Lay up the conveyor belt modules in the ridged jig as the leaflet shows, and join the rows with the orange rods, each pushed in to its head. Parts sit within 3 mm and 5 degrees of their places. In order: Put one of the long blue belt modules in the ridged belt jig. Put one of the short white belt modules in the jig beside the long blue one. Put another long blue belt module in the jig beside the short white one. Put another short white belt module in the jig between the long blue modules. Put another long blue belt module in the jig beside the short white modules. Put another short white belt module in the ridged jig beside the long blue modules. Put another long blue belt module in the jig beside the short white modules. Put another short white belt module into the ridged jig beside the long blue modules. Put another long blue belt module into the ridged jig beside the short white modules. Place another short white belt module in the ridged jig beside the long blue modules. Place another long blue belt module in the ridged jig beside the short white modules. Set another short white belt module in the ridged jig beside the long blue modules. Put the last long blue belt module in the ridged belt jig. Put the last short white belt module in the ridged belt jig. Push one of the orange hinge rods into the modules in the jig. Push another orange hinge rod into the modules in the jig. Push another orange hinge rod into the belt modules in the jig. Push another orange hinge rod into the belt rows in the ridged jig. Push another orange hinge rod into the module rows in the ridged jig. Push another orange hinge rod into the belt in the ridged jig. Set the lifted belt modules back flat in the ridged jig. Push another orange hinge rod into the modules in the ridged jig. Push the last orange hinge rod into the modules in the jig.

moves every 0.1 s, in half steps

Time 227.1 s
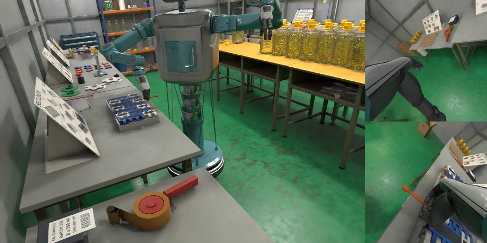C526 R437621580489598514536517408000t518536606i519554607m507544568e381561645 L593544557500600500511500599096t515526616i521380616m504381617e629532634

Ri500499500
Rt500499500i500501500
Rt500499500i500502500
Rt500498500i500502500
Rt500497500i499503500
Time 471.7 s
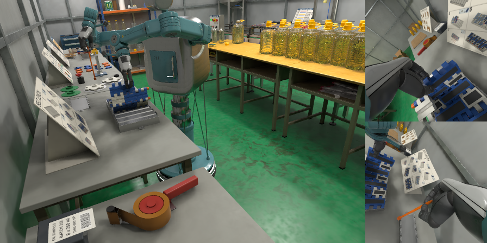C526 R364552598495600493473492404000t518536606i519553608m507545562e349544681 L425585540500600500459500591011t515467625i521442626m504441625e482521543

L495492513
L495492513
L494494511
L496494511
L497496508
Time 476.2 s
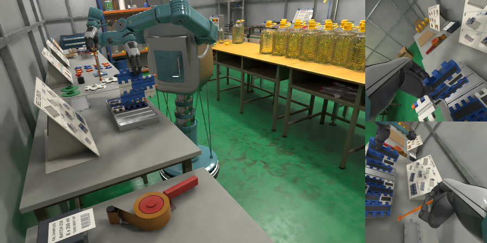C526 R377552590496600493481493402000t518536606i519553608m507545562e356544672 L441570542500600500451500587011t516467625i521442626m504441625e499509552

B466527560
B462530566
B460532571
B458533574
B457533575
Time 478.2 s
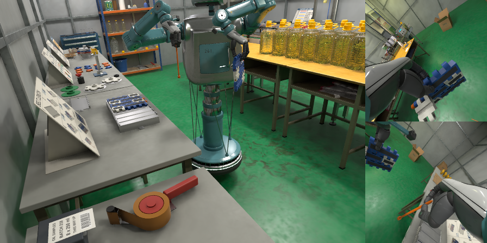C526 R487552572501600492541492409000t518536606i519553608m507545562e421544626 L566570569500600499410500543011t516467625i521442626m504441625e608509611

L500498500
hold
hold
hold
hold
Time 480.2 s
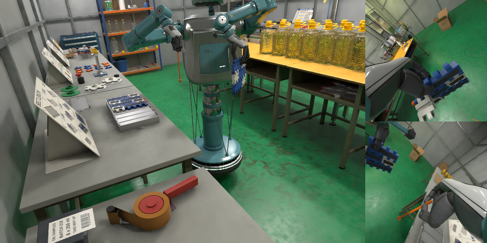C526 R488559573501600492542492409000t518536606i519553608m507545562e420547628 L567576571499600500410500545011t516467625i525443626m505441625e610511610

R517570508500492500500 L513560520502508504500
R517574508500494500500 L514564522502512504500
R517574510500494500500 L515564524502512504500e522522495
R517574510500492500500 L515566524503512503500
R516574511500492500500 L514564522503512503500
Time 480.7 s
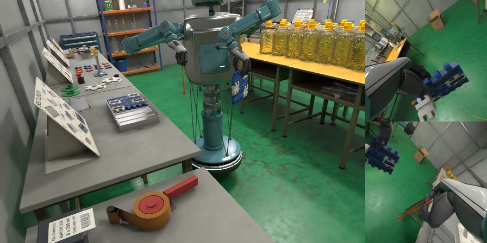C526 R493578575501600492548493412000t518536606i519553608m507545562e419553632 L571594577497600502415496553011t516467625i525443626m505441625e616518608

R517574508499492498500 L514564522502512504500
R517574508499492498500 L514564522502510506500t505466484i494522490
R517572508500494500500 L514566522504512505500e528554494
R517572510500494500500 L514566522503512503500e526558495
R517574510500492500500 L514566522502512504500e519546498
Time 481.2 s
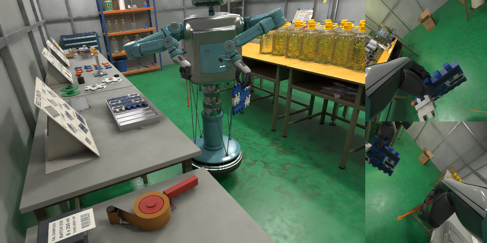C526 R498598577502600492553492416000t518536606i519553608m507545562e419560635 L575613583494600505422492562011t516467625i524443626m505441625e622531606

R517574508500492500500 L514564522502512504500e515536500
R517574508500492500500 L514564522502510504500e513536501
R517574508500492500500 L514564522503510503500e516544502
R517574510500494500500 L514564522503512503500e525560507
R517574508500494500500 L514566522503512503500e534576513
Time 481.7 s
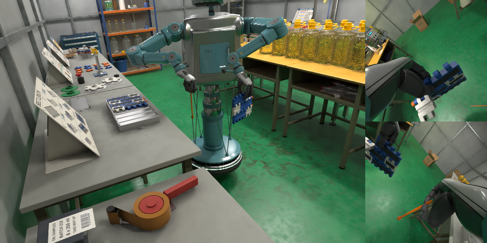C526 R502618579502600493559493420000t518536606i519553608m507545562e422569636 L578631589492599508429488570011t516467625i524443626m505441625e626544606

R518572507499492498500 L514566522503512503500t506466484i495523489e531572517
R517574508500492500500 L514564522502512504500e529566522
R516574511500494500500 L514564522502510504500e523558523
R516570511500494500500 L511560521503508503500e517550519
R514560507 L511552519503508501500e515546520
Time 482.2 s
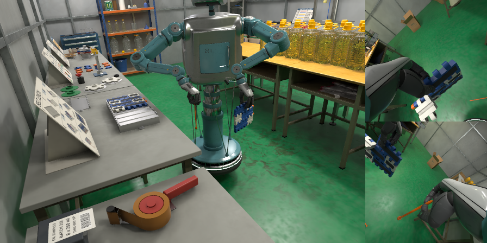C526 R507638582503600493564493424000t518536606i519553608m507545562e426578637 L582649595490599512437485576011t517467625i522442626m505441624e633561612

R511548504 L508540514e513540520
R508532503 L507526510e508524514
R503520503 L503514507e502512506
L501504502e503504501
R500502500 Le502498499
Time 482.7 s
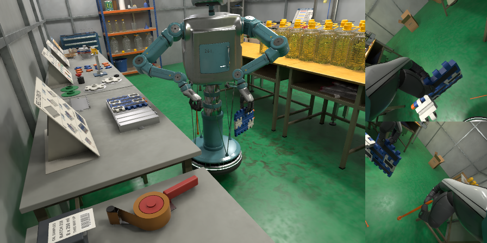C526 R509646582503600493565493424000t518536606i519553608m507545562e429583637 L583656597490599512438484577011t517467625i522442626m505441624e634568615

hold
hold
hold
R500500500500498500500
hold
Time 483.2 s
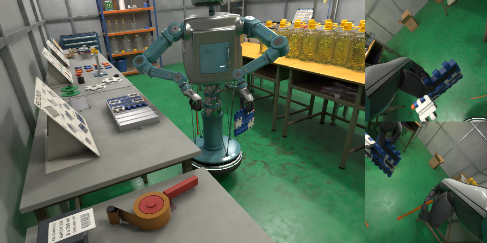C526 R509646582503600493565493424000t518536606i519553608m507545562e429582637 L583656597490599512438484577011t517467625i522442626m505441624e634568615

hold
hold
Le507508506
Le519528522
Le527546536
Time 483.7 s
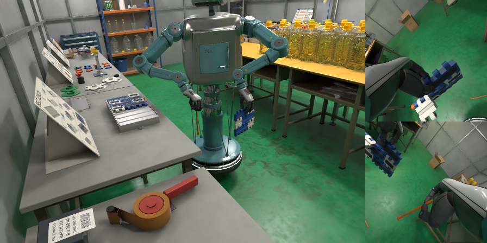C526 R509646582503600493565493425000t518536606i519553608m507545562e429582637 L583656597490599512438484577011t517467625i522442626m505441624e636570616

Le525552542
Le519554544
Le515552546
Le510552548
Le506550548
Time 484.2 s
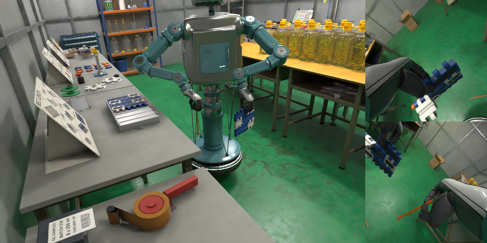C526 R509646582503600493565493425000t518536606i519553608m507545562e429582637 L583656597490599513438484577011t517467625i522442626m505441624e640585628

Le502546545
hold
Le501512513
hold
hold
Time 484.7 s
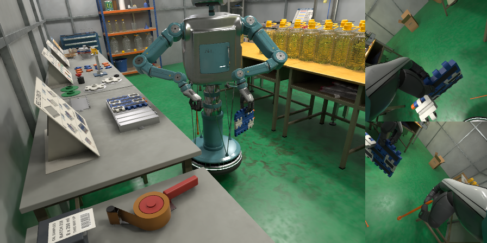C526 R509646582503600493565493425000t518536606i519553608m507545562e429582637 L583656597490599512438484577011t517467625i522442626m505441624e640591635

Lt504467484i498523489m500510495
L500498500
R501506502 L501504502
R503516503 L502512506
R506528504500502500500 L504520509501502502500
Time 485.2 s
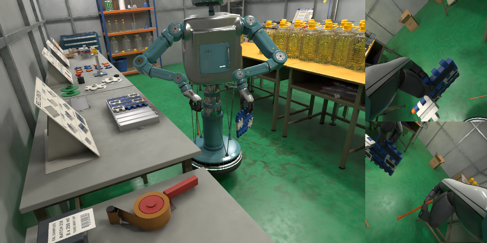C526 R509648582503600493565493425000t518536606i519553608m507545562e429583637 L584658598490599512438484577010t517466624i519441626m504442624e640592635

R511538504500504500500 L507530512501504502500
R513550505499506498500 L511542515501506502500t502468485
R514558507497508499500e526534510 L512552517503508501500
R512562508500510500500 L512554519503508501500
R514562507500510500500 L511554519502508504500
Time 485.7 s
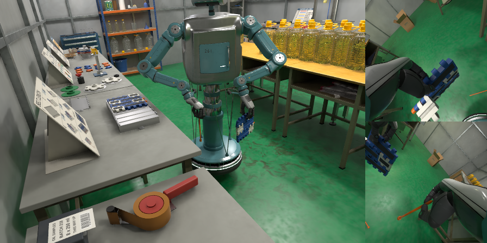C526 R512661584503600493561493421000t518536606i519553608m507545562e435591639 L586670602490598514443482580010t517466624i519441626m504442624e641595640

R514562507500510500500 L511554519502510504500e504508514
R515562509500510500500 L511556519503510503500e500508509
R514562507498510501500 L512554519503510501500e498510512
R514562507498510501500 L511554519503510501500t501468485e497512512
R515562509500510500500 L511554519503508503500e495512513
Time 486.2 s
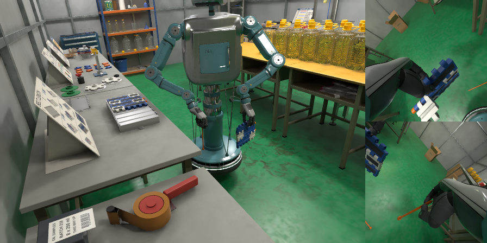C526 R516678586502600492553493416000t518536606i519553608m507545562e445602644 L589686607489598518451479585010t517466624i519441626m504442624e641598644

R515564509500510500500 L511554519503508503500e492512512
R514562507498510501500 L512554519503510503500e490512513
R514562507498510501500 L512554519503510501500e488512512
R515562504500510500500 L511554519503510501500e485514511
R516562506500508500500 L510554518501508502500e482516510
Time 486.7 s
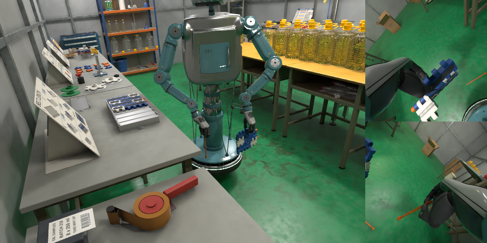C526 R520695587501600492545493411000t518536606i519553608m507545562e459610650 L592702612489597522459476588010t516466624i519441626m504442624e638601647

R514560507500508500500 L512554517501508502500e481516511
R512558508500508500500 L510550518503508501500e478516510
R511550506498506501500 L509540516503506501500t500468485e482514508
R509540505498504501500 L507530512e483512507
R506526504 L505520507e487508506
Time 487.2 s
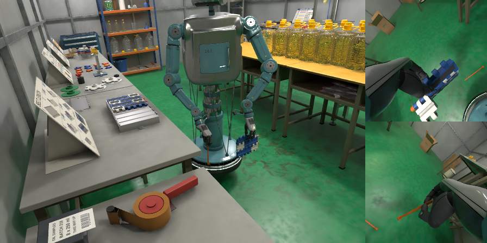C526 R523710589500600492540493409000t518536606i519553608m507545562e474615653 L595715617490597524464474590010t515466624i519441626m504441625e632606650

R503516503 L502512506e491506504
R501508502500500500500 Le498502501
R502502499
L499498498
hold
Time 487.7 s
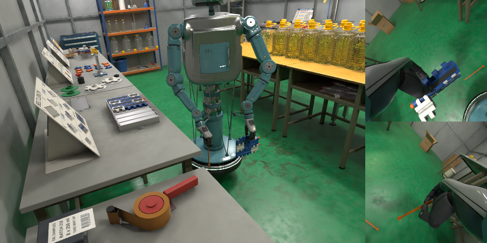C526 R524712589501600492540493408000t518536606i519553608m507545562e478615653 L595717617489597524464474590011t514466624i519441626m504440625e631606650

hold
L500496500
hold
Lt503469486
hold
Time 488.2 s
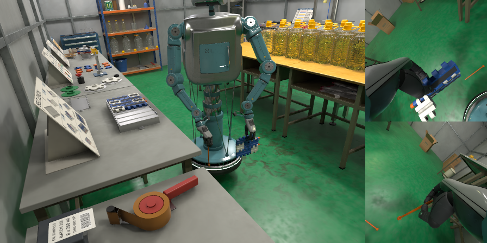C526 R524712589500600492539493408000t518536606i519553608m507545562e478615653 L595717617489597524464474590011t514466624i519441626m504440625e631606650

hold
hold
hold
hold
hold
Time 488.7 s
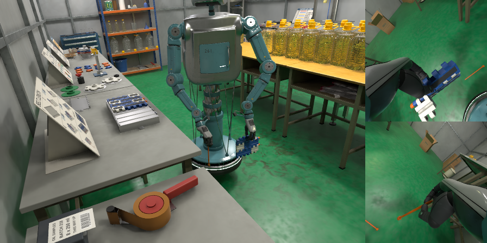C526 R524712589500600492539493408000t518536606i519553608m507545562e478615653 L595717617489597524464474590011t514466624i519441626m504440625e631606650

R500504500e500506504 L500502500e503508507
R501512502e501516508 L500510500e505520517
R501522502e504526509 L501520502e507532521
R498530501e504534509 L501528502e507540521
R499538503e504542509 L500534500e507548521
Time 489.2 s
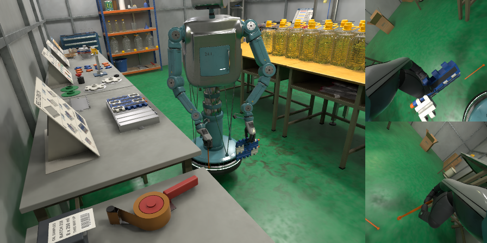C526 R523717590500600492539493408000t518536606i519553608m507545562e478620654 L595722618489596524464474590011t514466624i519441626m504440625e631613654

R501546502e508546508 L500542500e502552519
R503552501500500500500e515546504 L500550500502500499500e495554518
R501552502e517546504 L498550501e494554516
R500546500e507546506 L498542501e501548513
R500544500e504546505 L498540501e505548511
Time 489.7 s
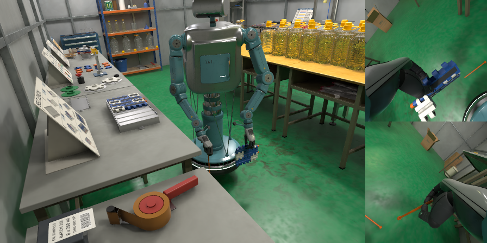C526 R524731590500600493539493408000t518536606i519553608m507545562e481633656 L595735618490596525464473589011t514466624i519441626m504440625e630627658

R498544501e502546504 L500542500e504548509
R498544501e502544504 L500542500e504546509
R498540501e499544503 L500538500e506544508
R503540501502500499500e502542504 L501538502e505544507
R500542500e501542502 L500538500501500502500e505544507
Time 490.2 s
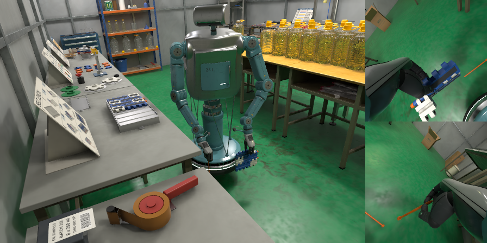C526 R524742590501600493539494408000t518536606i519553608m507545562e481645657 L595747618490596525464473589011t514466624i519441626m504440625e630640660

R500540500e499544503 L500538500t504469486e505544507
R498542501e500544504 L500538500e503544507
R499542503e502544504 L500538500e503544507
R502542499e503542503 L500540500e501544506
R502540499e503542503 L500538500e501544506
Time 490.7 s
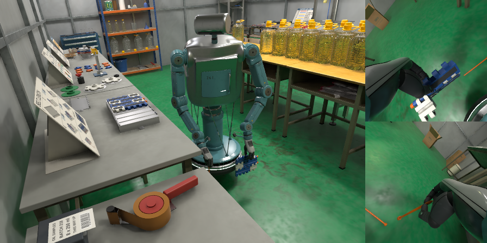C526 R524754590501600493539494408000t518536606i519553608m507545562e482656657 L595758618489596525465472589011t514466624i519441626m504440625e631652662

R500540500e503542503 L498540501e499544507
R500540500e502542504 L500538500e501544506
R500542500e502542504 L500538500e501544506
R500540500e503542503 L500538500e501544506
R500540500e503540503 L500538500e499542507
